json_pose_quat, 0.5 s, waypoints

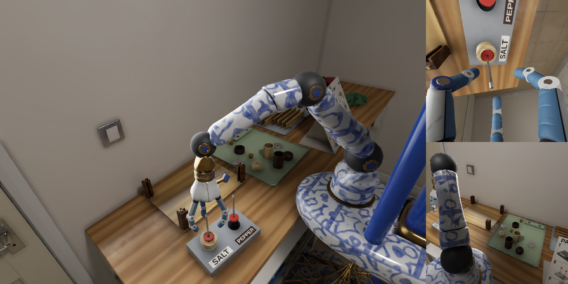R 335 477 181, -16 22 -96, -83 50 25, 70, tips 0 -44 147, 37 21 147, -37 21 147. Base. Camera -47 794 812, 59 -58 -56, -72 -69 -6
{"arm": {"position": [0.335, 0.477, 0.181], "rotation": [0.018, 0.481, -0.866, -0.135], "gripper": 0.070, "thumb": [0.000, -0.044, 0.147], "index": [0.037, 0.021, 0.147], "middle": [-0.037, 0.021, 0.147]}, "base": [0.000, 0.000, 0.000]}

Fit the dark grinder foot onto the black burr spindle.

{"arm": {"position": [0.340, 0.476, 0.154], "rotation": [0.024, 0.214, -0.951, -0.224], "index": [0.036, 0.021, 0.147]}}
